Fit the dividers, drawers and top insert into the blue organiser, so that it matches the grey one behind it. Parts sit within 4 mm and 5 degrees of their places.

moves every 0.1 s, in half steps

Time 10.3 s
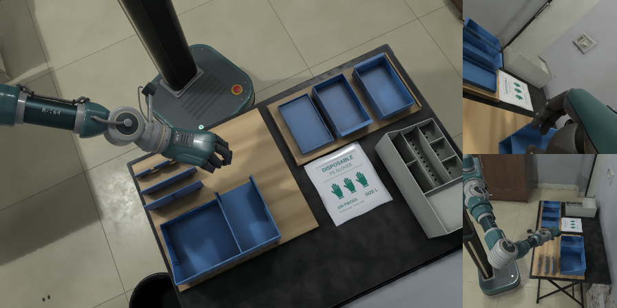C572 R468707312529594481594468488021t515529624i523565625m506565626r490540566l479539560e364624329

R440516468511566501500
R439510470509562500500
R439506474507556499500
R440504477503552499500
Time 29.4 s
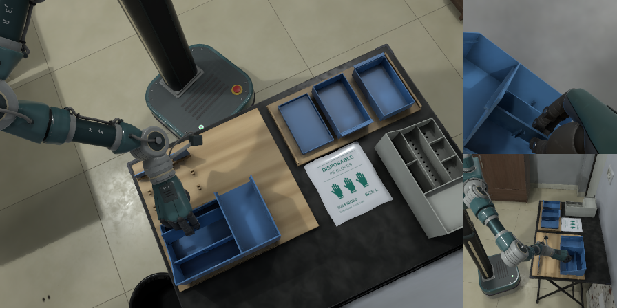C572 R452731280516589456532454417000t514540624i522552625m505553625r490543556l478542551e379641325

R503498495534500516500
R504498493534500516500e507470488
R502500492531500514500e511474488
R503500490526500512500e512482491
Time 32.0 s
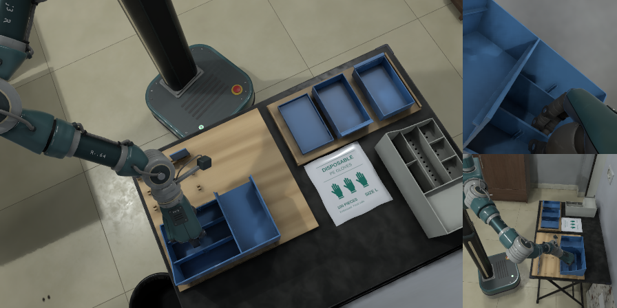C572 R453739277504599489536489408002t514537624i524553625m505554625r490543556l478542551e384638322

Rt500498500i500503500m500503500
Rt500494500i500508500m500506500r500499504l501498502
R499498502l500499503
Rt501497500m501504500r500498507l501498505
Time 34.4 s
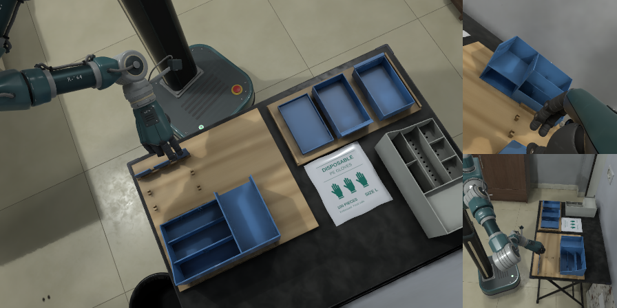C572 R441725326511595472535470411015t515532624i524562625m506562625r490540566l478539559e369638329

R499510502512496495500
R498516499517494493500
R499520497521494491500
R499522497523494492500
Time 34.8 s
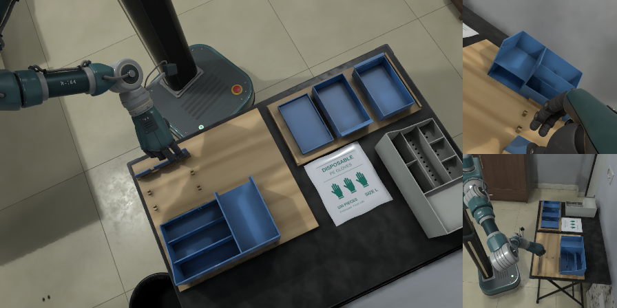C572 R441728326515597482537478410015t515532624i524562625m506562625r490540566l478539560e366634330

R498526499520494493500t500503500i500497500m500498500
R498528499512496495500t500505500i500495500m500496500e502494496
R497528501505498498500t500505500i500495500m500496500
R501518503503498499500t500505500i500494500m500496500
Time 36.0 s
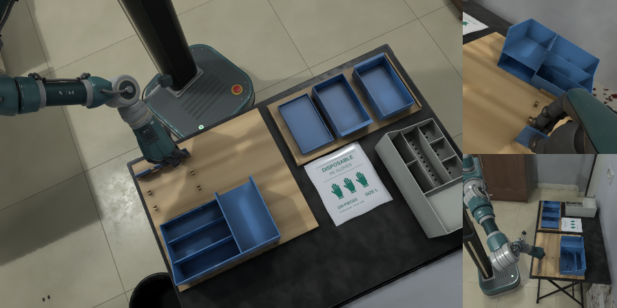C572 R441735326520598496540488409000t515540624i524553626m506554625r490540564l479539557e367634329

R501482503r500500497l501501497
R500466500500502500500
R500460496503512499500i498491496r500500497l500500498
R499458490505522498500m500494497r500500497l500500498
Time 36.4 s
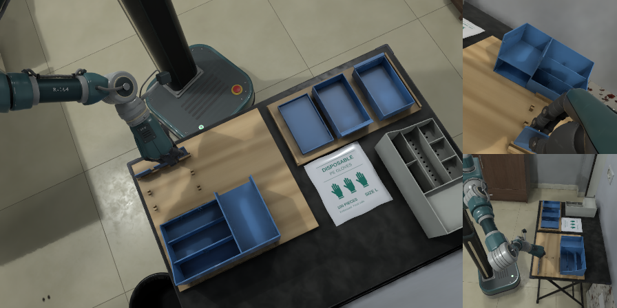C572 R441730325521598496537489408000t515540624i524553626m506554625r490540561l479540554e365630330

R498452483509532496500
R496448478512540495500i497492497r500501497l500501498
R497446471512544495500
R501450464512548495500
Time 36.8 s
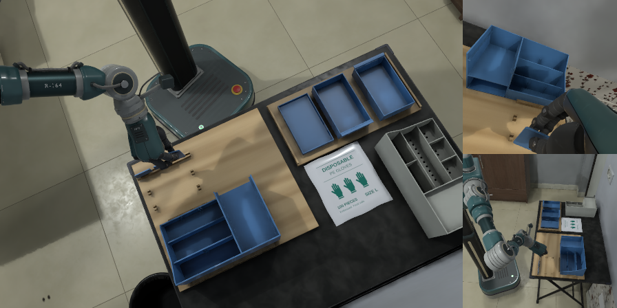C572 R441720321523597498513494401000t515540624i524552626m506554625r490541558l479540552e362626331

R507464449514548496500
R514478437514548496500r500501499l500501499
R518492424514548496500
R522500417514548496500
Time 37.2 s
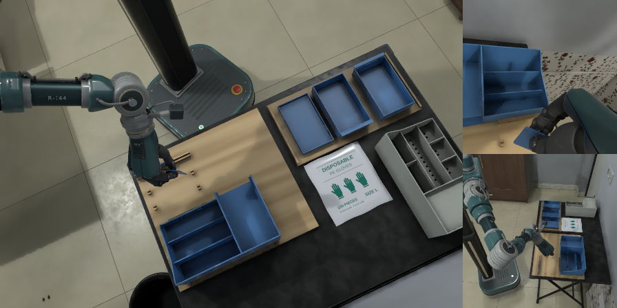C572 R443714306526596499473506404000t515540624i524553626m506554625r490542557l478541551e366626328

R523502415514548496500r499501499l500501500e545514476
R523504415512548495500e550512475
R521504414512548495500
R521502414512548495500
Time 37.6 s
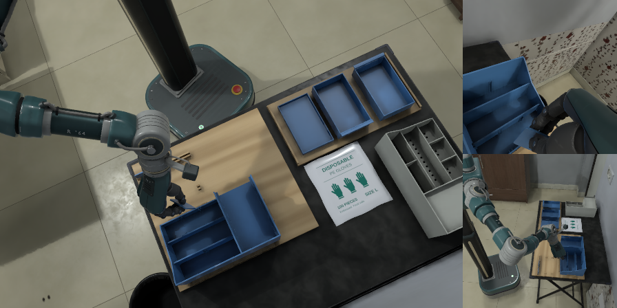C572 R448715287530595498441517421000t515540624i524553626m506554625r490542556l478542551e376629323

R522502412514548496500
R521504414514548496500
R521502423511544497500
R517502434508538498500
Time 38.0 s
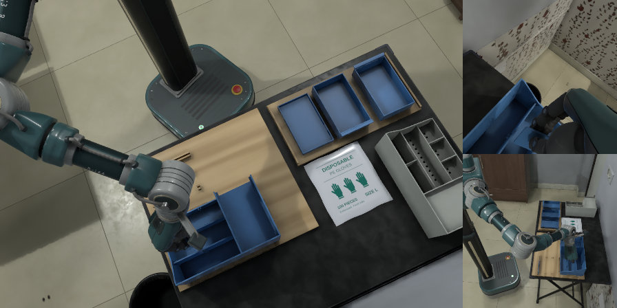C572 R453716268533595497418527449000t515540624i524553626m506554625r490542556l478542551e390634319

R512500452505528498500
R507500470504518497500
R502498488501510498500
hold
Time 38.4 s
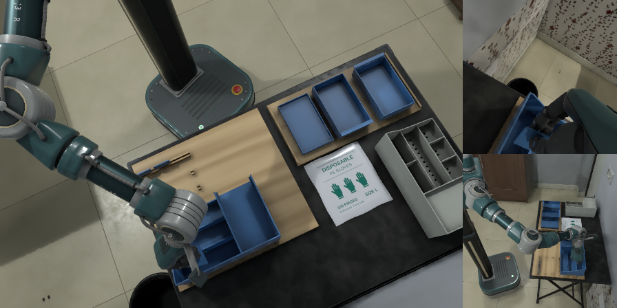C572 R455716260534594496412530463000t515540624i524553626m506554625r490542556l478542551e398636318

hold
R501498503
hold
R504504497501502498500
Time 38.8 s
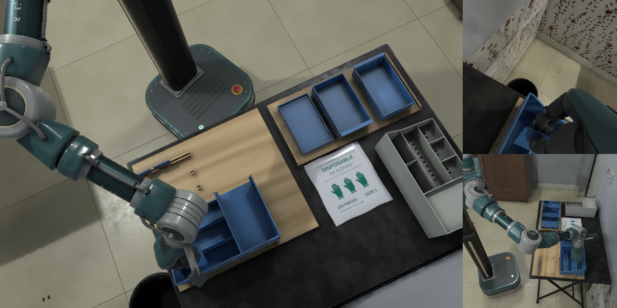C572 R455716259534594495412530463000t515540624i524553626m506554625r490542556l478542551e399636318

R505508491500504496500
R507512490501506494500
R507514492501506494500e519504499
R504514497
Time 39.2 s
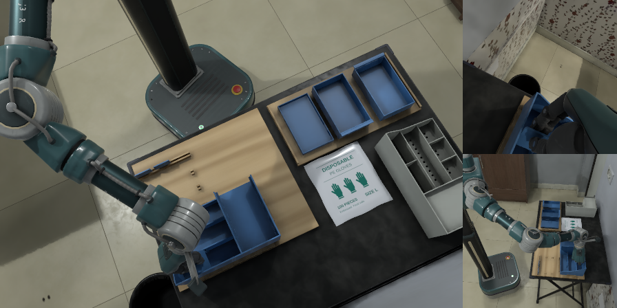C572 R457719257537593495412533467000t515540624i524552626m506554625r490542556l478542551e401637318

R500512500
hold
hold
hold
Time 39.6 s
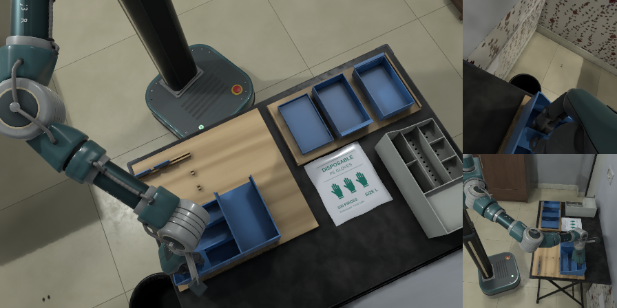C572 R457721257537593495412534467000t514540624i524552626m506554625r490542556l478542551e402638318

R501500503503504499500
R501502503504508500500
R501504503
R501504503499502502500
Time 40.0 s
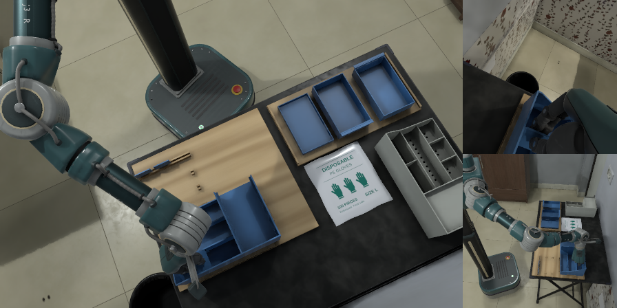C572 R457722257537593496411534471000t514540624i524552626m506554625r490542556l478542551e404638318

R501502503495500513500
R504498505489500524500
R510496507487500529500
R510496507486500531500
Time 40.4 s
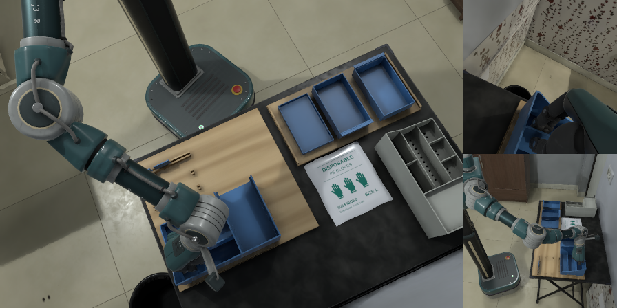C572 R457722257521597489406516469000t515540624i524552626m506554625r490542556l478542551e410639318

R511496508486500531500
R514498508488500527500
R514498508490500522500
R513500509494500515500
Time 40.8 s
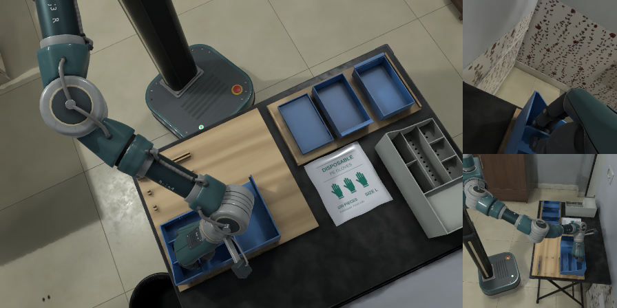C572 R459722258502598481405496468000t515540624i524553626m506554625r490542556l478542551e420641320

R511500508496500507500
R510502507498500504500
hold
R503500504
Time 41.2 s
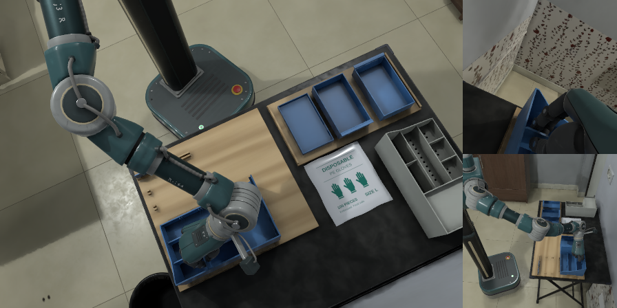C572 R461723259500598480405493469000t515540624i524553626m506554625r490542556l478542551e424643320

hold
hold
R501510503
R501520503499500502500
R501526503
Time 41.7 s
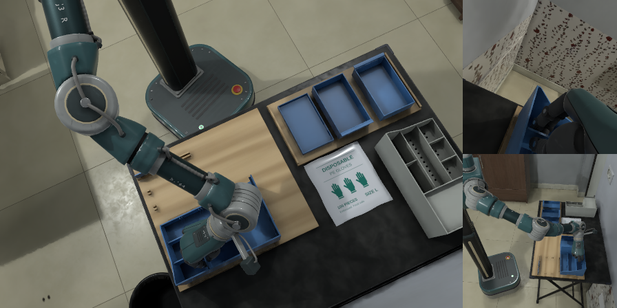C572 R461725259499598480405493469000t515540624i524553626m506554625r490542556l478542551e426644321

R499528502
R500530504497500501500t504515495i498493497m499493496r500501500
R500528504
R500526504499500502500
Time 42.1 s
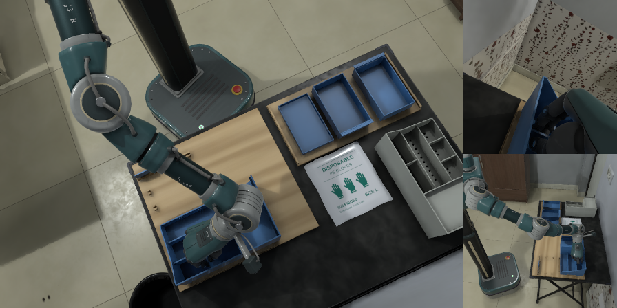C572 R461732259498598479405492469000t515540624i524553626m506554625r490543556l478542551e429648324

R500520504
R500512504
hold
hold
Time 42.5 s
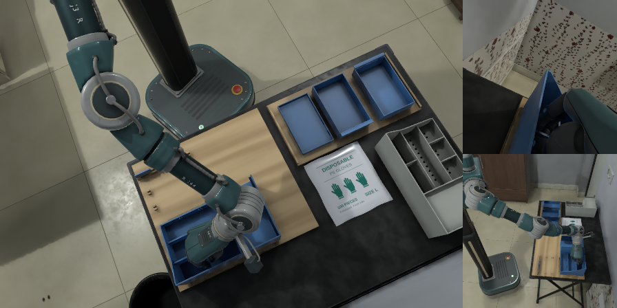C572 R461734259498598479405491469000t515541624i523553626m505554625r490543556l478542551e431650325

R499498502t502511496i499494498m500495497
Rt501504499i500498499m500498499
R498496504t500499500i500501500m500501500
Rt500499500i500501500m500501500
R499496502t500498500i499502500m500502500
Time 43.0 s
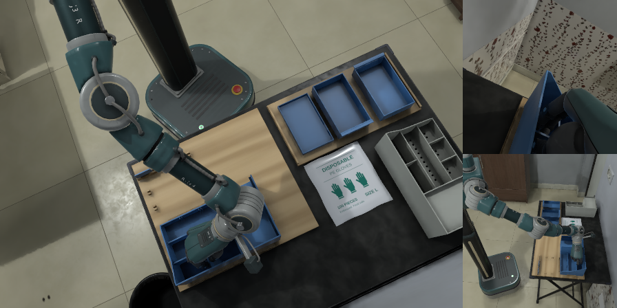C572 R461734259498598479405491469002t515539625i524555626m506556625r490543556l478542551e431650325

Rt500498500i499502500m500502500
R500496504t501494500i500506500m500506500r500499501l500499501
Rt501494500i500507500r500500503l501497503
Rm500503501r500499504l501497504
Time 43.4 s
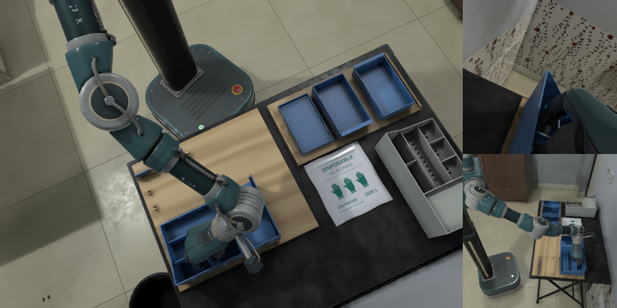C572 R461734259498598479405491469013t515533625i523561626m506561625r490543558l478540553e431650325

Ri500502500r500499503l501499505
Rr500497504l500500504
Rm501500500r500498504l500500502
R498496504l500500502
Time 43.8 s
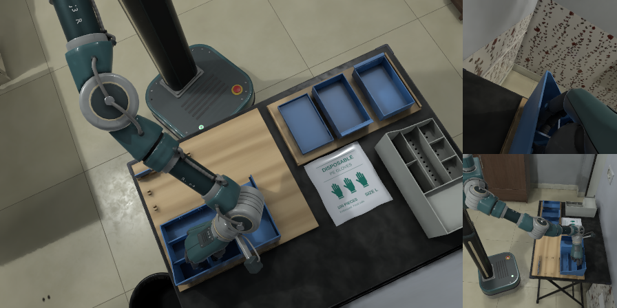C572 R461734259498598479405491469015t515532625i523562626m506562626r490540563l478539557e431650325

Rr500500502
Rr500500502l501500502
Rr500500502
hold
R500488504
R500472504e492484489
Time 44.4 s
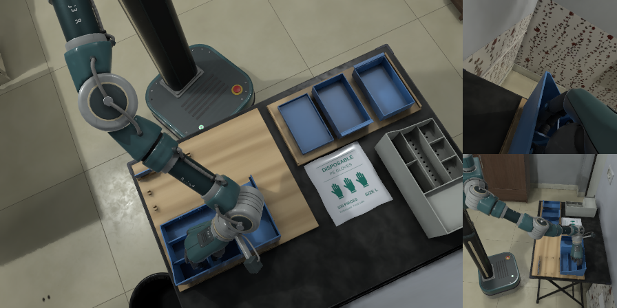C572 R461733259498598479405491469015t515532625i523562626m507562626r490540566l479539559e430649325

R497454505500498500500e476470480
R494438511497494501500e459462475
R488444523496484503500
R481470540494474503500
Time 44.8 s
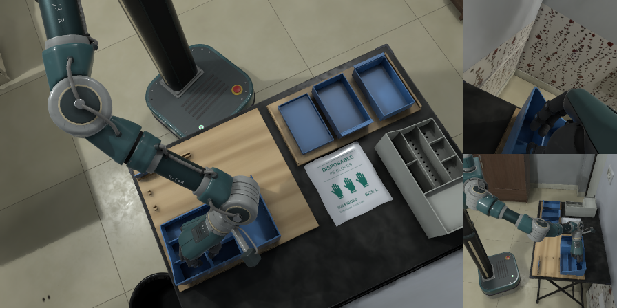C572 R460722261498597477407490463015t515532625i523562626m507562626r490540566l479539559e421641320

R473492554490464506500
R470504561489456508500
R468506564490454506500
R467506566490454506500e436486502
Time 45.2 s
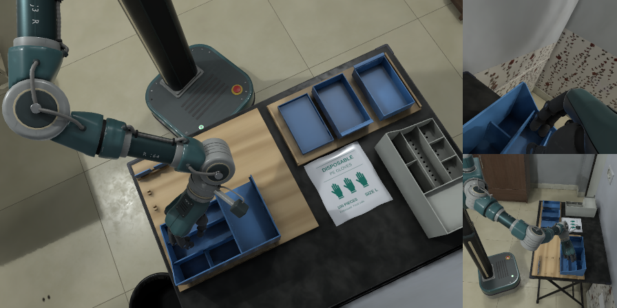C572 R454722273502595470423482438015t515532625i523562626m507562626r490540566l479539559e404639318

R467508566492454507500
R469508565493454510500
R467510566494454511500
R467510566496452512500
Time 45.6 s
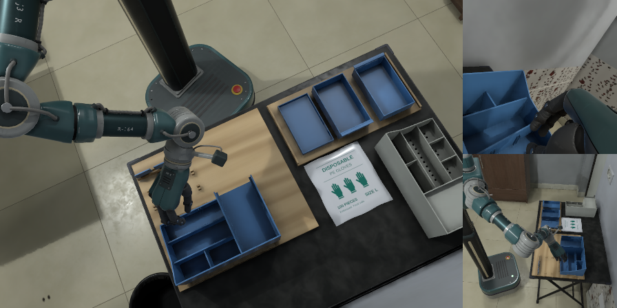C572 R447724287507594466451473417015t515532625i523562626m507562626r490540566l479539559e391636320

R467510566498452512500
R468510564497454514500e459488509
R468512564499454515500e462490511
R469512565499454515500e455494517
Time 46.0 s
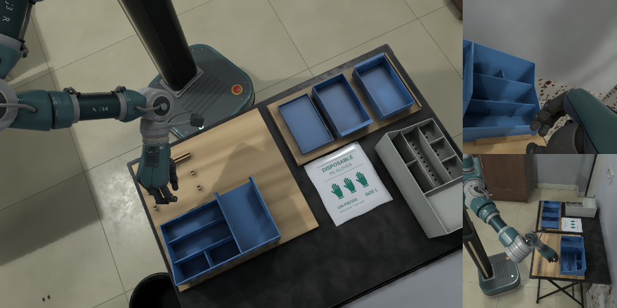C572 R440726301509594467486468406015t515532625i523562626m507562626r490540566l479539559e382634322

R467512566499456515500e450498521
R466512563500456516500e456494519
R470512561500458516500
R473512554501462514500
